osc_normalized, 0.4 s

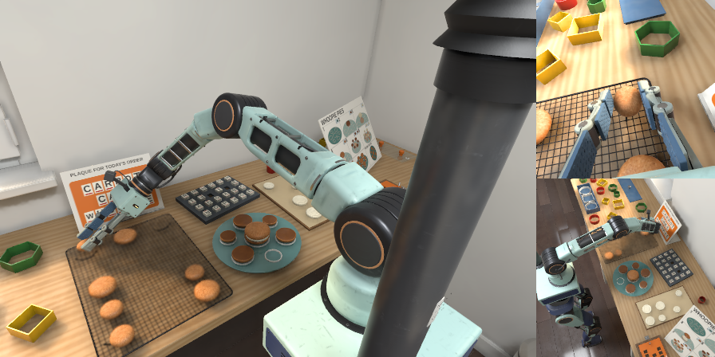R 654 348 60, 1 82 -57, 100 2 4, 39. Base. Camera -157 360 647, 69 -53 -50, -59 -80 3

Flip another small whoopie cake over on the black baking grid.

[-0.010, 0.033, 0.097, -0.473, -0.273, 0.189, 0.49, 0.000, 0.000, 0.000]
